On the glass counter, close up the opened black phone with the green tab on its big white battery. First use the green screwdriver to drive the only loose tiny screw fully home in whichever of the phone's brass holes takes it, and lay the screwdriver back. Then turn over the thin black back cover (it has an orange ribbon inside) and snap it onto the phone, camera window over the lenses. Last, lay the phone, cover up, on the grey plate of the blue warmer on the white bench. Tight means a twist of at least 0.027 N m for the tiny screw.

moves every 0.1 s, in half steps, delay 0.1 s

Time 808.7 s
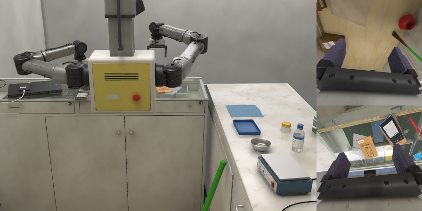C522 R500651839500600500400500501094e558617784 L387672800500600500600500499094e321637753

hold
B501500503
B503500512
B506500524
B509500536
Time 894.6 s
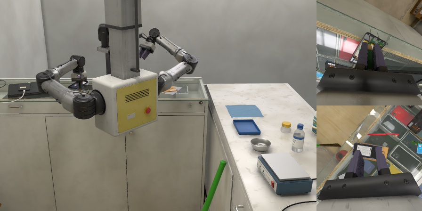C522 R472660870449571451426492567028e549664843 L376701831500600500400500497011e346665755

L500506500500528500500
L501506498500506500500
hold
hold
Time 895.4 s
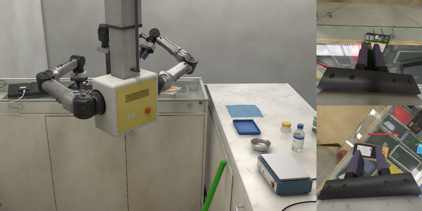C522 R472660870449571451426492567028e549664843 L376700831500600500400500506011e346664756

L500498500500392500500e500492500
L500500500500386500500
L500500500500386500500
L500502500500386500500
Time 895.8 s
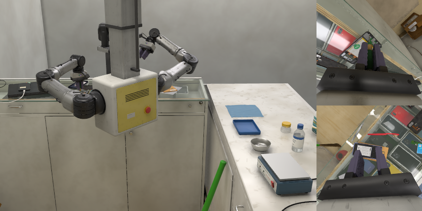C522 R472660870449571451426492567028e550663843 L376700831500600500426500433011e346663755

L500500500500386500500e501490498
L500500500500386500500
L498498499500386500500
L501500498498386499500
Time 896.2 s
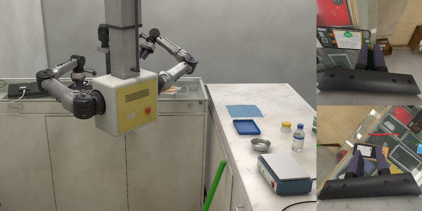C522 R472660870449571451426492567028e549664843 L376700831500600500498500400011e346662755

L501500498500386500500e500492500
L500500500500386500500
L500498500500386500500
L500500500500386500500e501490498
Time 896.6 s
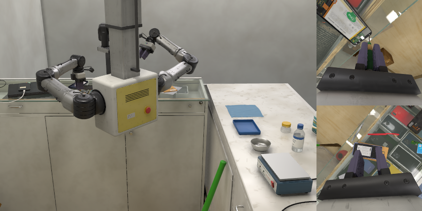C522 R472660870449571451426492567028e550664843 L376700831500600500571500430011e346661755

L502500501500386500500
L500500500500386500500
L500500500501386498500e500494500
L500500500500386500500
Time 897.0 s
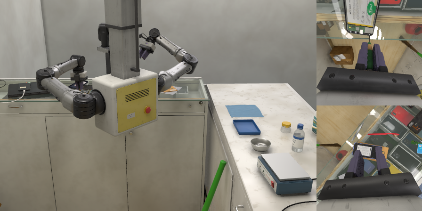C522 R472660870449571451426492567028e550664843 L376700831500600500600500494011e346660755

L500500500500386500500
L500500500500386500500e502486499
L500500500500386500500
L500498500500386500500
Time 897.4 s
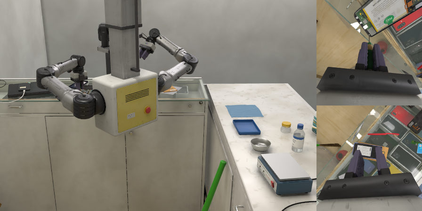C522 R472660870449571451426492567028e550664843 L376700831500600500573500569011e347658755

L500500500500386500500
L500500500500386500500e502490501
L500500500500386500500
L499498502500386500500e504482499
